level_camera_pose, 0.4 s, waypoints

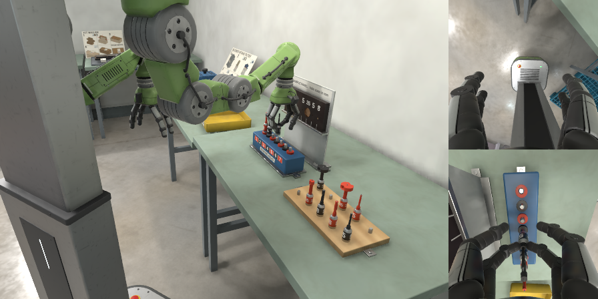R 212 440 1087, 0 100 -1, -94 0 -35, 45, tips 18 -31 147, 18 30 147, -18 12 143, -18 -13 142. L -257 420 1023, 0 100 0, 86 0 -52, 126, tips 18 74 147, 18 -74 147, -18 -74 147, -18 74 147. Base. Camera 588, 0 44 90, 100 0 0
R553610522500600499406500465045t500500500i500500500m500500500r500500500 L436605506500600500586500448126t500500500i500500500m500500500r500500500 B500500500

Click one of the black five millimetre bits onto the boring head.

R553611522500600500406500465045m500487494r500514493
